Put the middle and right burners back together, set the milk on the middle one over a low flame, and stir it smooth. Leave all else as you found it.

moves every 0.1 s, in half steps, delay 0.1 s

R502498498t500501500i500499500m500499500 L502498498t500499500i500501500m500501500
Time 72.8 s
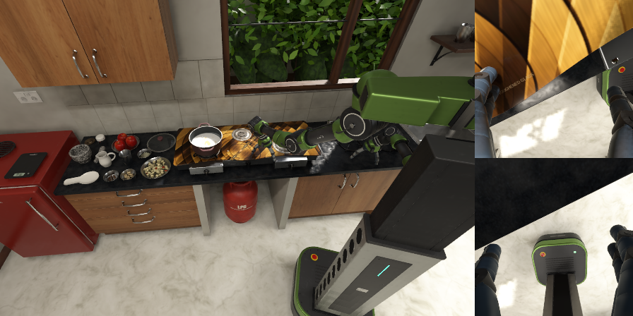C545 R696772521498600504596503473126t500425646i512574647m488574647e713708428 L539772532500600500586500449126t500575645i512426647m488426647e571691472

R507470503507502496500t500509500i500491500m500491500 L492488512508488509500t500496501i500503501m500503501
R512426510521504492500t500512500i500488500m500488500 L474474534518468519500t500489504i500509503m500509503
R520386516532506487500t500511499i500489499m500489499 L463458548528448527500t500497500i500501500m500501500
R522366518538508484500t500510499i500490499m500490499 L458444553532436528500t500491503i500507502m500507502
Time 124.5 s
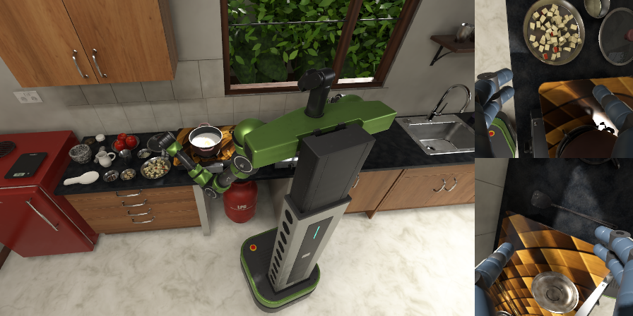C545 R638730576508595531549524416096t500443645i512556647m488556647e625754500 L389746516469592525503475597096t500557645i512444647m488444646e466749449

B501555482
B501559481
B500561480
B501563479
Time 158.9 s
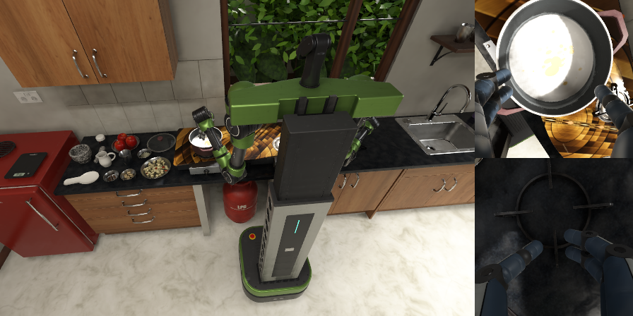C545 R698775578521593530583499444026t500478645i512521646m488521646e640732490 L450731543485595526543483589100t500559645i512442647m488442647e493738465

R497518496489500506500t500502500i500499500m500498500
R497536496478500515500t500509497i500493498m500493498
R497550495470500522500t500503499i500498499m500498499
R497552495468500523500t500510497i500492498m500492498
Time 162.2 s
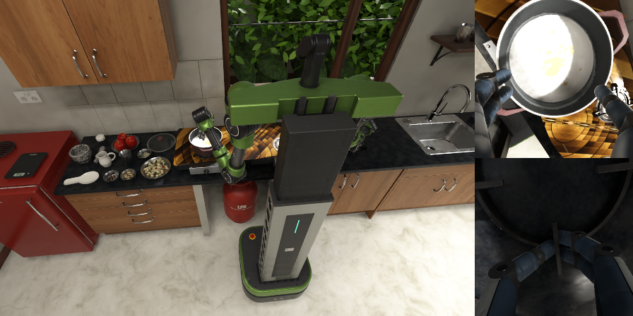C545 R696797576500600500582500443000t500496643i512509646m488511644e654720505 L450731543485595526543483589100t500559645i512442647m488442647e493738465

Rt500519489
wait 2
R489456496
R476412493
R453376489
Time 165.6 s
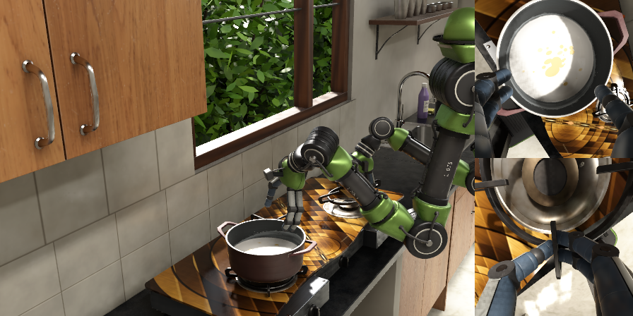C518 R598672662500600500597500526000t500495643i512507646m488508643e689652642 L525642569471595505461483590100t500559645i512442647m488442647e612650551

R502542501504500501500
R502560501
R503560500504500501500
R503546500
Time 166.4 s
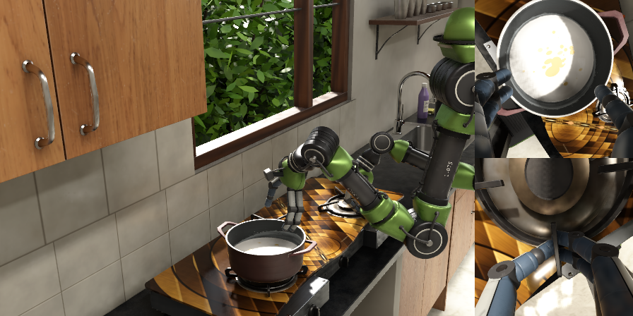C518 R598683663499600502597500526000t500496643i512507646m488509644e694652640 L525642569471595505461483590100t500559645i512442647m488442647e612650551

Rt500516492i500478486
R503502500
hold
R503502500t500512494i500483490m500489496 L508498506500502500500
Rt500504498i500494497m500496499 L530498536498516503500
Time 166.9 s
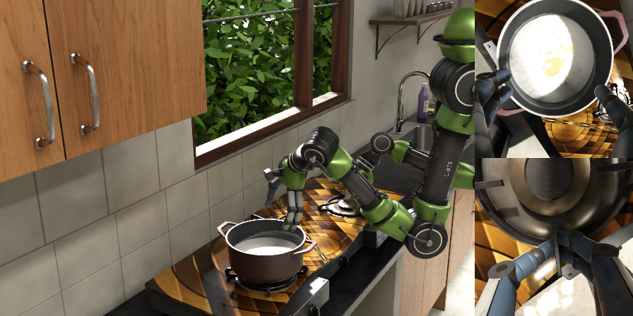C518 R598684663499600502597501525000t500496643i512507645m488509644e694652640 L525642569471595505461483590100t500559645i512442647m488442647e612650551

Rt500499500i500501500m500501500 L557500573495530504500
Rt500498500i500501500m500502500 L580500603494542505500
Rt500497500i500502499m500503500 L591500614492548507500
Rt500496500i500503499m500504500 L594500617492550507500
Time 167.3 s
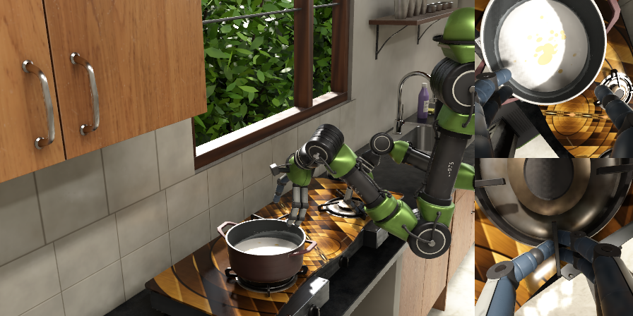C518 R598684663500600502597500526000t500494643i512509647m488511644e694652640 L532642578470595507473485595100t500559645i512442647m488442647e616651552

Rt500489502i500508500m500509502 L596500618491550505500
Rt500487502i500509500m500510502 L595500619492550504500
Rt500486503i500506501m500509502 L593500621494550505500
Rt500489503m500508502 L593500618494550505500
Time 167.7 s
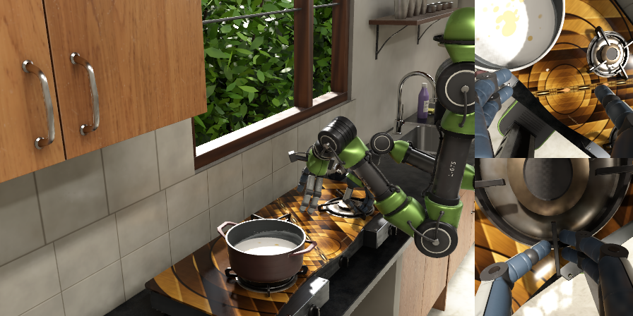C518 R598684663500600502597500526014t500486644i512516646m488517645e694652640 L546643598469595510500490599100t500559645i512442647m488442647e622651553

R500494500t500485502i500505501m500513502 L593500618494552505500
R493456499500494500500t500476500i500513500m500522500 L593500618494552505500
R480416502503488502500t500468498i500521500m500531498 L593500621492552504500
R449392503506478505500t500476499i500526500m500525499 L593500621492550504500
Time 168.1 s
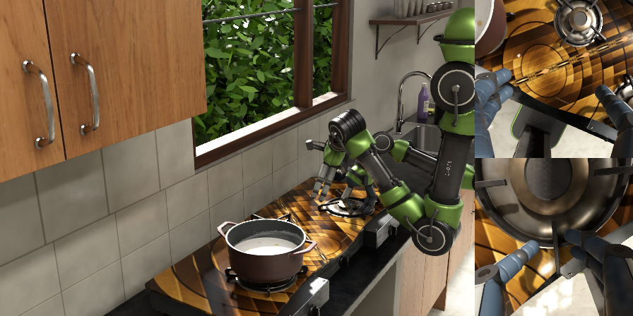C518 R597682663500600502597500526041t500469646i512523647m488531647e693652641 L561643617469594514528495596100t500559645i512442647m488442647e623651555

R418398507508470506500t500481500i500527500m500522500 L589500613494548505500
R387414511509464507500t500490501i500520500m500511501 L566500582496536502500
R368428514509460507500i500512499m500503500 L538500545
R358434513511460509500t500499500i500505499m500498500
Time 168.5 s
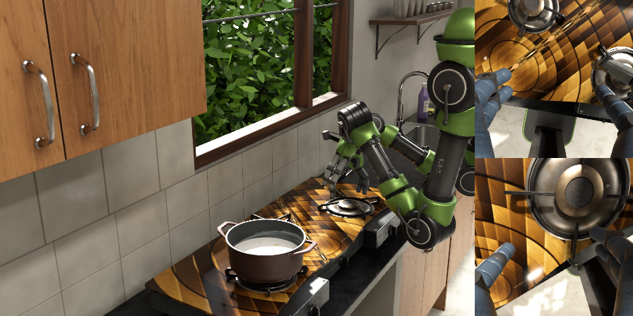C518 R586667664496600506592501540098t500442645i512553647m488560647e678650645 L574643635470594517551500586100t500559645i512442647m488442647e620651562

R355438514511458509500
R355438514513458510500
R355438514513458510500
R355438514511460509500
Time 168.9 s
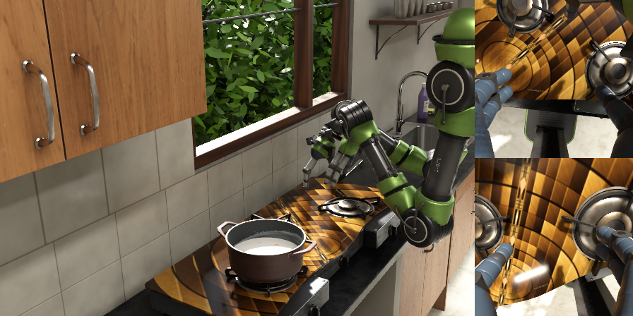C518 R563657666490599510580502560100t500441645i512558647m488558647e655643651 L576643637472594518554500584100t500559645i512442647m488442647e620650563

R354438515510460510500
R354438515510460510500
R362442514510462510500
R401456509508472509500
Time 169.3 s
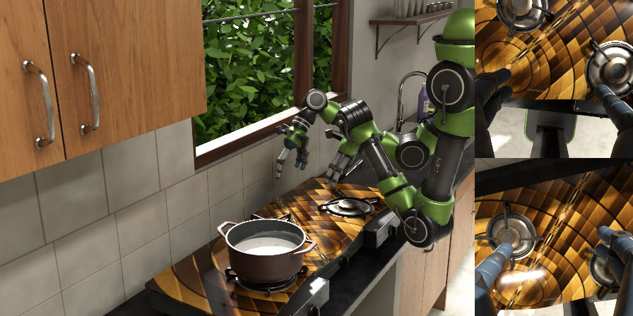C518 R535646669482598513562501578100t500441645i512558647m488558647e630626657 L576643637472594519554500584100t500559645i512442647m488442647e620650563

hold
hold
hold
hold
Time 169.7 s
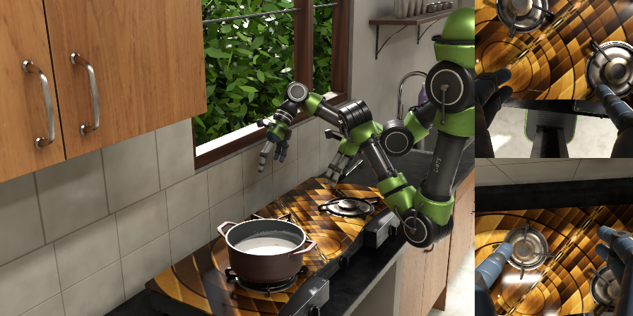C518 R526642670479597514555500584100t500441645i512558647m488558647e625621657 L576643637472594519554500584100t500559645i512442647m488442647e620650563

hold
B499502500
B498509500
B496520500
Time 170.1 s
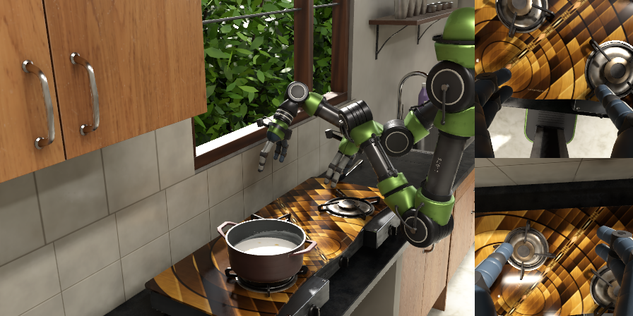C518 R526642670478596514555500584100t500441645i512558647m488558647e625621657 L576643637472594519554500584100t500559645i512442647m488442647e620650562

B493530500
R496498489 B491539500
B489547500
B488554500
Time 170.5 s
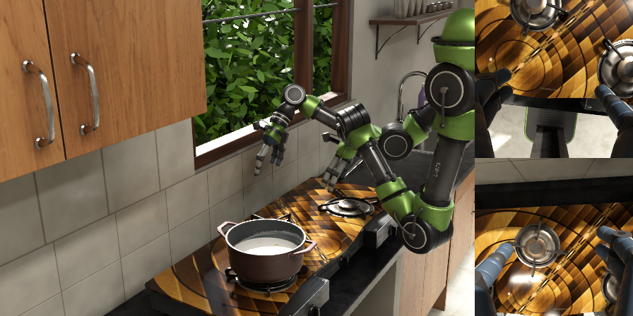C518 R521642659478596514555500584100t500441645i512558647m488558647e620621646 L571643626472594518554500584100t500559645i512442647m488442647e615650551

B486559500
B486562500
B485564500
L501498498 B485564500
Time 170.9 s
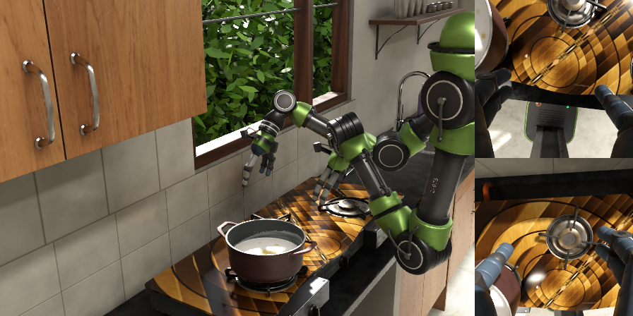C518 R511642635478596514555500584100t500441645i512558647m488558647e611621622 L561643602472594519554500584100t500559645i512442647m488442647e605650527

B485563500
B487559500
B488554500
B489547501
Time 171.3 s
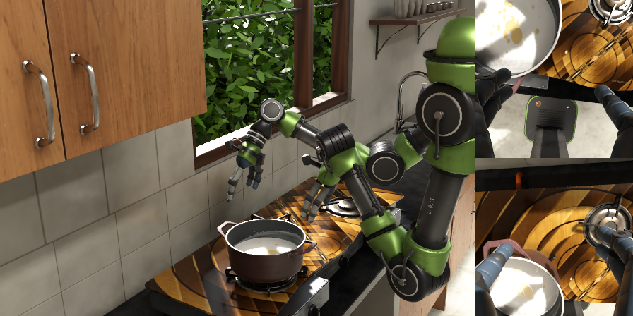C518 R500642608478596514555500584100t500441645i512558647m488558647e600621596 L550643576472594519555499584100t500559645i512442647m488442647e595650502

B490540501
B493531500
B495521500
B498510500
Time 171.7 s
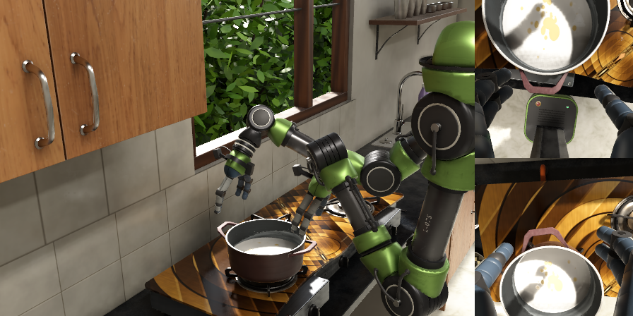C518 R493642590478596515555500584100t500441645i512558647m488558647e592621578 L543643557472594519554499584100t500559645i512442647m488442647e587650483

hold
hold
hold
hold
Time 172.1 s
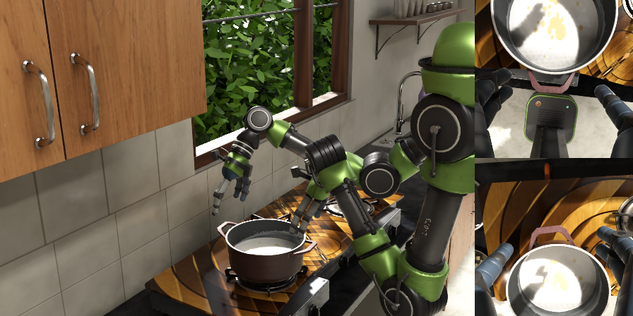C518 R492642590478597514555500584100t500441645i512558647m488558647e592621577 L543643557472594519554500584100t500559645i512442647m488442647e586650482

hold
hold
hold
hold
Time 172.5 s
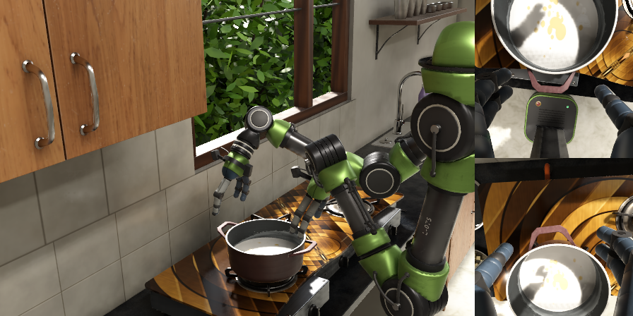C518 R492642589478596514554500584100t500441645i512558647m488558647e592621577 L542643556472594519554500584100t500559645i512442647m488442647e587650482

hold
hold
hold
R502504497 L501504498
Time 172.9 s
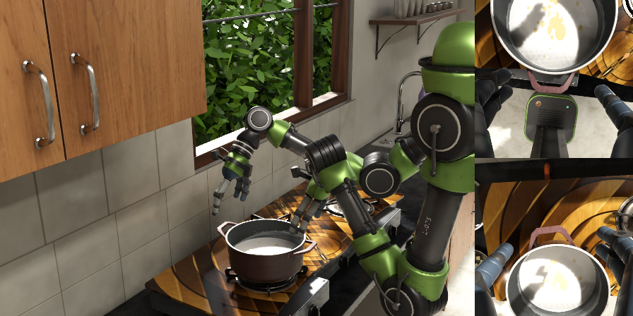C518 R492642589478596514555500584100t500441645i512558647m488558647e592621577 L542643557472594519554500584100t500559645i512442647m488442647e587650482

R499532492500498500500 L501532496500498500500
R497562488500496500500 L499564494500496500500
R497576488 L499578494
R497574490500496500500 L499576494
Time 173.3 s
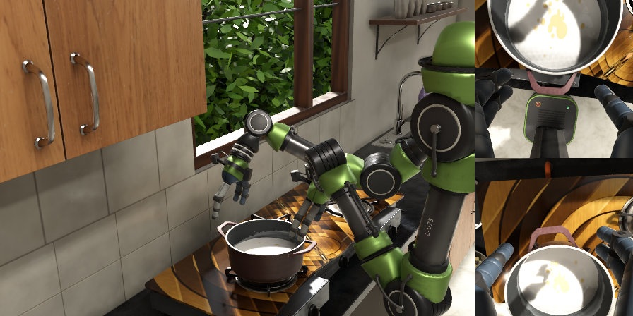C518 R492648588478597514553500584100t500441645i512558647m488558647e593622576 L542649556472594518553500585100t500559645i512442647m488442647e590651477

R499564494 L501568496500498503500
R501556498 L501558498
R503538500 L503540500
R504522501
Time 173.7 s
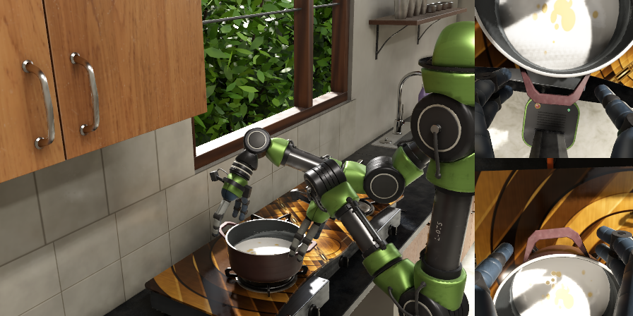C518 R491657587478597514552500585100t500441645i512558647m488558647e594624575 L542659556471594518553500585100t500559645i512442647m488442647e594652473

hold
Rt500504500i500496500m500496500 Lt500496500i500504500m500504500
Rt500512500i500488500m500488500 L501500498t500488500i500512500m500511500
Rt500512500i500488500m500488500 Lt500488500i500512500m500511500
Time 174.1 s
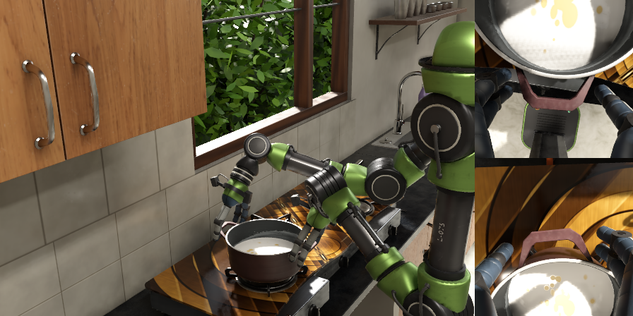C518 R491660587478597514552500585099t500442645i512557647m488557647e595625575 L542662556471594518553500585099t500559645i512443647m488443647e595652471

Rt500512500i500488500m500488500 Lt500488500i500512500m500511500
Rt500512500i500488500m500488500 Lt500488500i500506500m500512500
Rt500501500i500499500m500499500 Lt500489500i500499500m500512500
Rt500508500i500496500m500493500 Lt500494500i500507500m500503500
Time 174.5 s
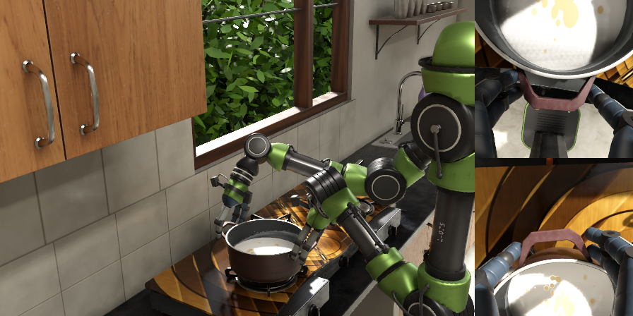C518 R491660587478597514552500585072t500455646i512541647m488547647e595625575 L542662556471594518552500585071t500543646i512453647m488459647e595652471

Rt500517498i500491499m500485499 Lt500487498i500516499m500506499
Rt500524496i500485498m500480498 Lt500480496i500524498m500511498
Rm500479498
R504496498t500524495i500484498m500474497 Lt500477495i500529496m500513498
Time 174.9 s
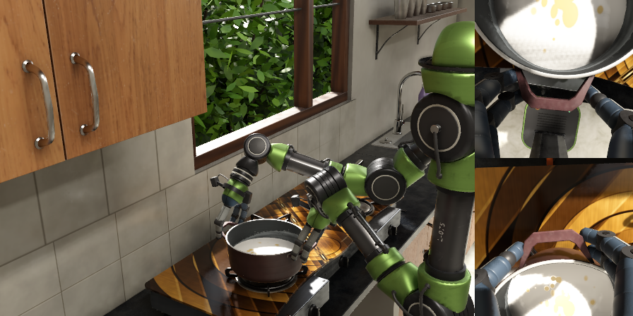C518 R491661588478597514552500585067t500459645i512538646m488547647e595625575 L542662556471594518553500585061t500538645i512452646m488469646e595652471

Ri500483498m500473497 Li500532495m500510498
Lt500481496i500533495
Rt500523496i500484497m500474497 Lt500488498i500523497m500502500
Lt500497500i500512499m500496501
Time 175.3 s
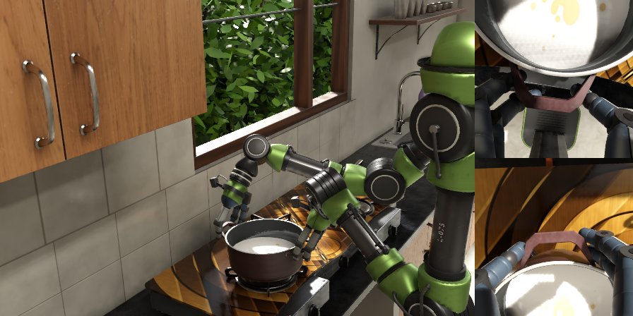C518 R491661588478597514552500585065t500459645i512537647m488546647e595625576 L542663555471594517552500585038t500527643i512463646m488479644e596652470

R508488493 L500490503t500502501i500508500m500492502
R506484495 L499486504t500503501i500507500m500491502
R506476495 L499480504t500502501i500506500m500492502
R505468494 L499472504t500502501i500505500
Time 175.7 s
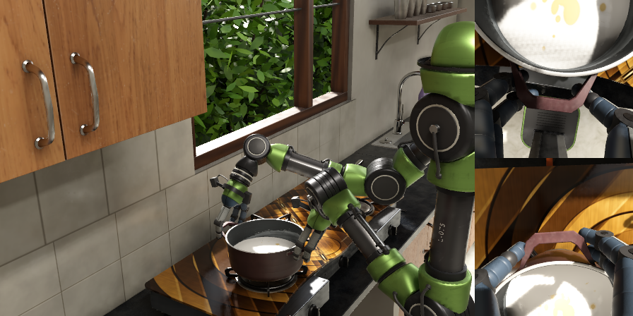C518 R491661588478597513552500585065t500459645i512537647m488546647e595625576 L542662555471594518552500585046t500531644i512463647m488473645e596652470

R507460498500502500500 L498466506502502501500i500504499m500496500
R508456506501504498500 L499464512502504501500t500501500i500503499
R513458523501508498500 L497464520500508503500m500498500
R518464542501512498500 L497468533500514503500
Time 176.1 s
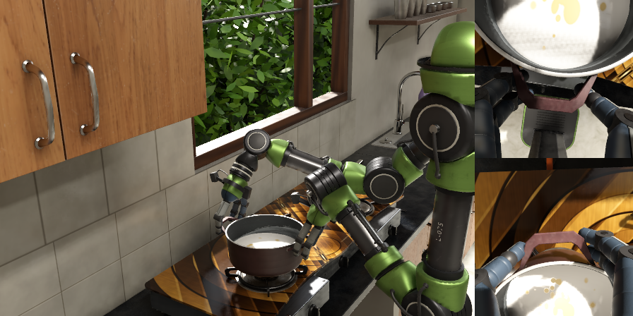C518 R491657589477597513553501585065t500460645i512537647m488546647e595624576 L542659556472594518552499585052t500534645i512462647m488467646e594652472

R522474563500516500500 L497476546499518502500m500499500
R526480584500520500500 L496482558499522502500i500504500m500499500
R531486600501524498500 L494488569499526502500
R535490614501528498500 L491488579500530503500
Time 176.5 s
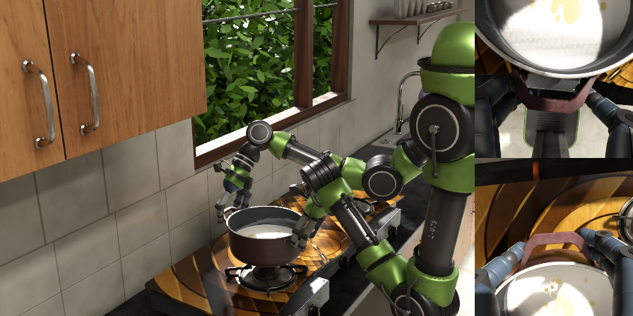C518 R493653598479597515559501581064t500460645i512537647m488546647e595623580 L542656561473594520558500581054t500535645i512461647m488466646e590651478

R537490625501532498500 L489488585502534501500t500498500i500506499m500501500
R541490633500534500500 L489488593502536501500t500497500i500507499m500502500
R544490638500536500500 L487490599502536501500
R546490640503536500500 L486490603503536502500
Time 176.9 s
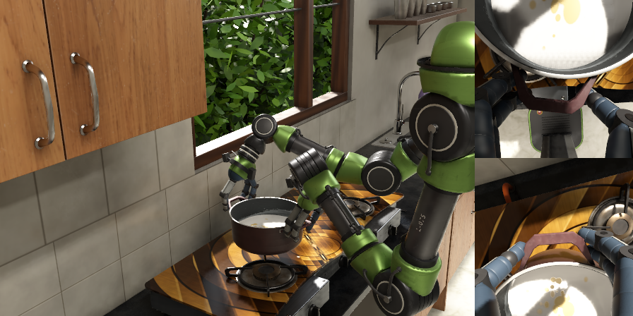C518 R498653621482597518573501568064t500460645i512536646m488546647e598623589 L540656576478594524573500569054t500535645i512461647m488467646e581648491

R547490638503536500500 L484488605503536502500t500498500
R548490634503536500500 L483488603503536502500i500506499m500499500
R547490628501534498500 L483486600502536501500t500499500i500505499
R546488620501532498500 L483486596502534501500
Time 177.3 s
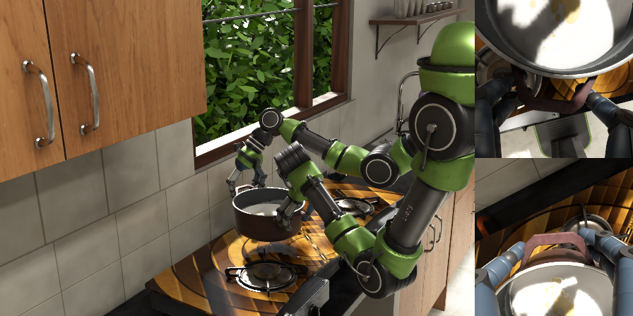C518 R504653641485597521583500555064t500460645i512536646m488546647e600621596 L537657590482594528583500556054t500535646i512461647m488467646e576644501

R542488609500530500500 L486486590502532501500m500499500
R537490595500528500500 L486486583503528502500t500499500m500499500
R533490579500524500500 L487488571503524502500
R528492562503518500500 L490492558503520502500
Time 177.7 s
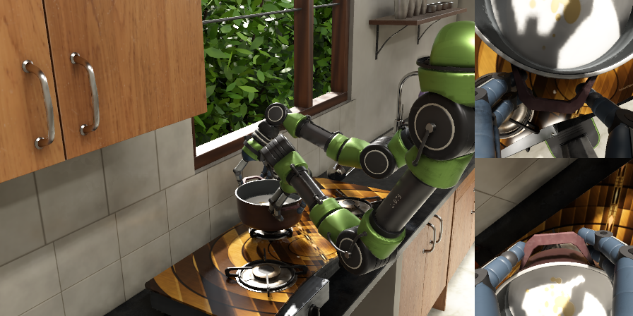C518 R511653661489597523592500540064t500460645i512536646m488546647e601617604 L535657605487594530591499541055t500535646i512461647m488466646e569637513

R521498542503514500500 L492498542503516502500t500498499
R513506523 L496504528t500497499i500506499m500501500
R507510508 L499508514t500496499
R502516497 L499512507i500507500m500502500
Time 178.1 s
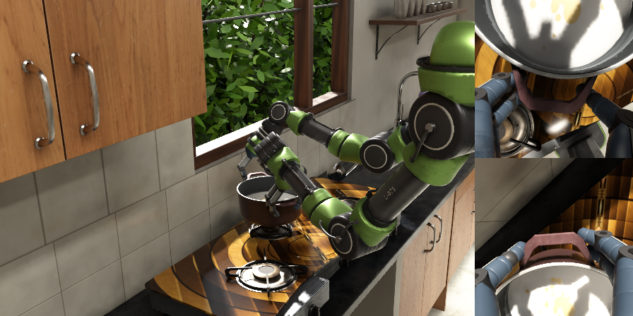C518 R514655671491597525595500532063t500460645i512536646m488545647e602615608 L533659613490594532595499532054t500535645i512461647m488466646e566632519

R501516493 L500514503
R502518491 L500516503t500498500i500506500
R500514490 L502512501m500499500
R500508490 L502506501t500499500i500505499
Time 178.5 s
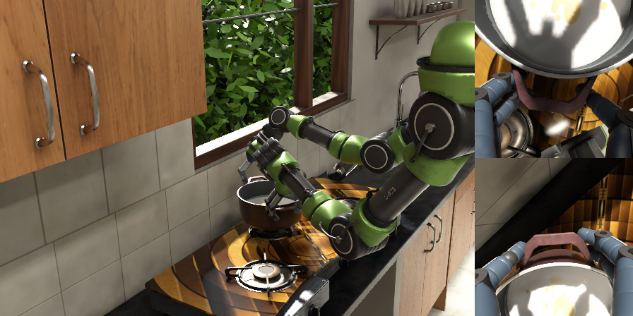C518 R514659671491596525595500532063t500460645i512536646m488545647e603616607 L533662613490594532595499532054t500535645i512461647m488468646e566633518

R500502490 L502500501m500498500
hold
hold
Lt500498500i500506499m500501500
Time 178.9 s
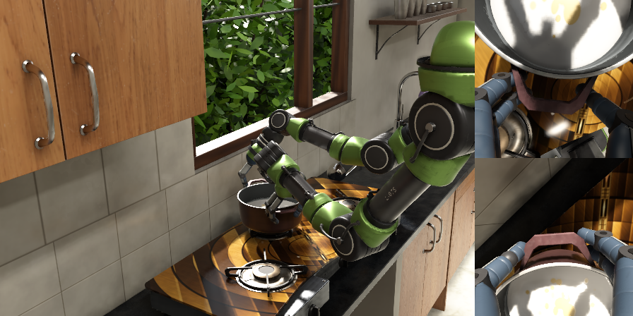C518 R515661671491596525595500532063t500460645i512536646m488545647e603616607 L533664613490594532595499532055t500535645i512461647m488466646e567633518

Lt500497500
hold
Rt500525495i500484497m500474496 Lt500498500
Rt500527494i500482496m500472495 L500496500t500499500i500505500m500499500
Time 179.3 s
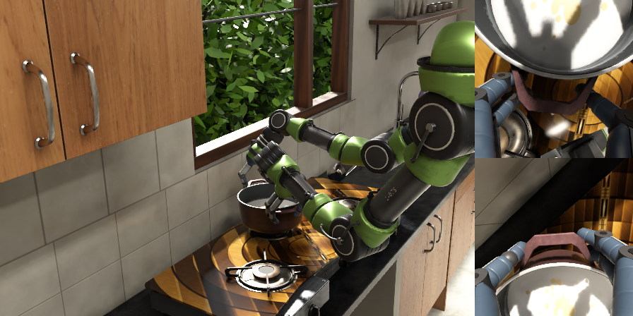C518 R514661671492596525595500532063t500461645i512535646m488545647e603616607 L533664613490594532595499532053t500534645i512461646m488467646e567633518

R501496493t500521496i500486497m500479497 L500500500i500504500
R500496490t500506499i500497500m500493500 Lt500499500i500501500m500499500
Rt500493500i500507501m500504500 L500496503t500501500i500501500
Rt500492501i500508501m500505501 Lt500502500i500499500m500498500
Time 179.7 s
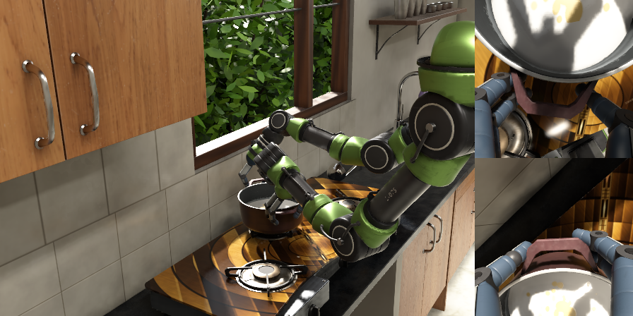C518 R514661671491596525595500532055t500465644i512531646m488543647e603616607 L533665613490594533595499532055t500535646i512459647m488466646e567633517

Rt500493500i500507500m500505500 Lt500503500i500498500m500496500
Rt500494500i500505500m500504500 Lt500504500i500496500m500495500
Rt500487501i500517500m500511500 Lt500514500i500488500m500487500
Rt500486500i500521499m500515499 Lt500520500i500479499m500481500
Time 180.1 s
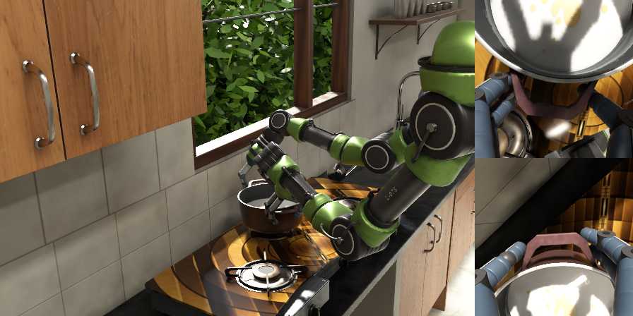C518 R515661671491596525595500532071t500457645i512540646m488550647e603616607 L533665614489594533595500532061t500538646i512457647m488463646e566633518

Rt500490500i500516499m500512499 Lt500516500i500484499
Ri500505500m500502500 Lt500508500i500495500
Ri500499500m500495500 Li500504500
Rm500493500
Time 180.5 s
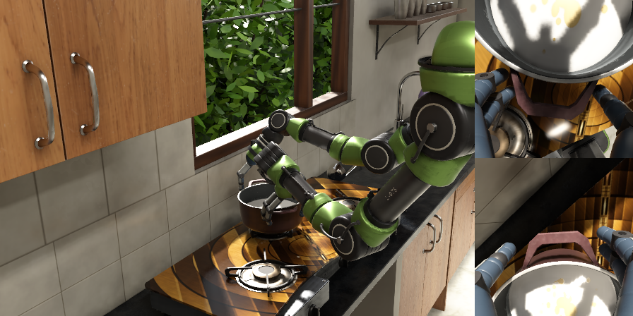C518 R514661670492596525595500532099t500444645i512558646m488562647e603616607 L533665614489594533595500532097t500557646i512440647m488445646e566633518

Ri500498500
hold
hold
hold
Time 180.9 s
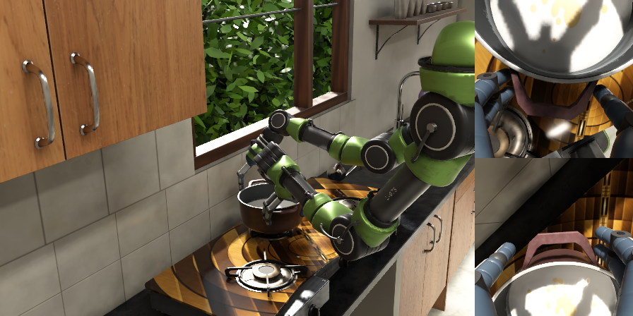C518 R514661670492596525595500532095t500444645i512556646m488556646e603616607 L533665614489594533595500531095t500557646i512444646m488445646e566633518

hold
R501496496
L501496496
hold
